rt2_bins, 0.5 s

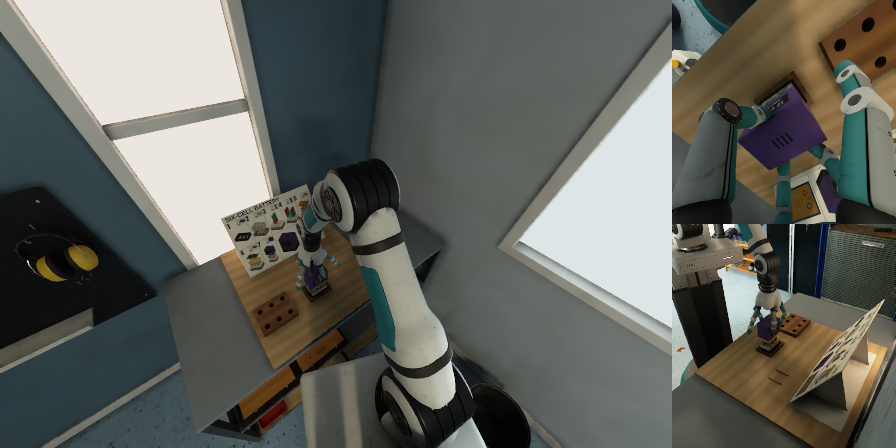R 554 129 957, -1 0 -100, 92 40 -1, 60, tips 0 -39 146, 89 -29 145, 22 30 146, -22 30 146, -94 -30 144. Base. Camera 23 169 1739, 69 -17 -70, -23 -97 0

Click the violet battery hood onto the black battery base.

0 128 128 94 128 128 128 182 128 128 128 128 128 128 128 128 128 128 128 128 128 128 128 128 128 128
